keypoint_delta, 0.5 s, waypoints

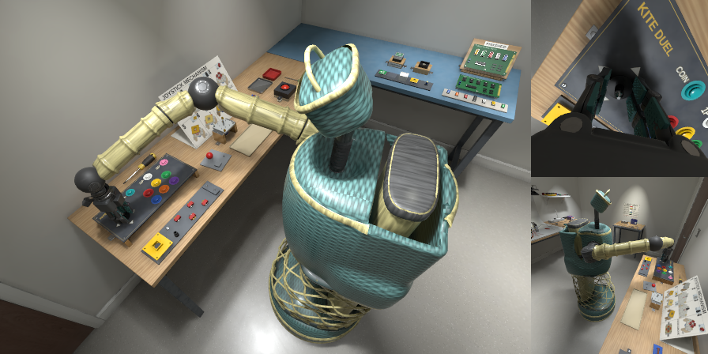R -614 907 536, 0 100 0, 5 0 100, 37. Base. Camera 980, -4 79 61, 100 5 0

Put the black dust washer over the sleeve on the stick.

R500504499499500490500500512
